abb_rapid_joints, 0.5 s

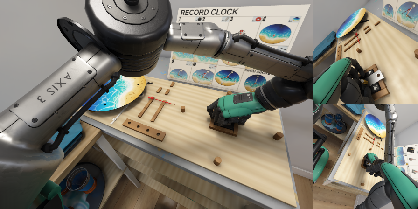R joints 76 64 -20 125 110 -106 -12, 377 -222 216, 1 -18 -98, 31 94 -17, 96, tips 15 -12 123, 21 106 124, 4 106 125, -13 107 122, -28 104 102. L joints 124 -10 -116 72 107 -104 162, 490 -43 21, 0 0 -100, -2 -100 0, 18, tips 17 -24 106, 17 -70 107, 6 -43 74, -10 -40 66, -21 -39 60. Torso joints 150. Base. Head 23 32. Camera 191 35 369, 62 33 -71, 38 -92 -10
T_ROB_R: MoveAbsJ [76.4,63.5,-19.8,124.8,109.8,-105.8,-11.9], vmax, fine, tool0;
T_ROB_R: g_MoveTo 96.0;
T_ROB_R: Set_thumb [14.9,-12.0,123.1];
T_ROB_R: Set_index [21.1,105.6,124.2];
T_ROB_R: Set_middle [4.0,106.3,125.3];
T_ROB_R: Set_ring [-12.5,106.7,121.6];
T_ROB_R: Set_little [-28.2,104.4,102.2];
T_ROB_L: MoveAbsJ [123.8,-10.0,-116.4,72.3,107.2,-104.5,161.7], vmax, fine, tool0;
T_ROB_L: g_MoveTo 17.9;
T_ROB_L: Set_thumb [16.7,-23.8,106.0];
T_ROB_L: Set_index [16.9,-70.2,107.4];
T_ROB_L: Set_middle [6.2,-43.3,73.9];
T_ROB_L: Set_ring [-9.7,-40.1,65.8];
T_ROB_L: Set_little [-21.5,-39.2,59.6];
Set_torso [149.8];
Set_base [0.0,0.0,0.0];
Set_head [22.8,32.0];

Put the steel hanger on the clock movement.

T_ROB_R: MoveAbsJ [98.6,61.9,-46.6,124.2,115.9,-101.3,-17.3], vmax, fine, tool0;
T_ROB_L: MoveAbsJ [123.7,-10.0,-116.4,72.3,107.2,-104.3,161.7], vmax, fine, tool0;
T_ROB_L: g_MoveTo 18.9;
T_ROB_L: Set_thumb [17.4,-22.9,106.2];
T_ROB_L: Set_index [15.9,-71.8,108.4];
T_ROB_L: Set_middle [6.2,-43.3,74.0];
T_ROB_L: Set_ring [-9.8,-40.2,65.3];
T_ROB_L: Set_little [-21.2,-39.2,59.7];
Set_base [0.1,0.0,0.0];
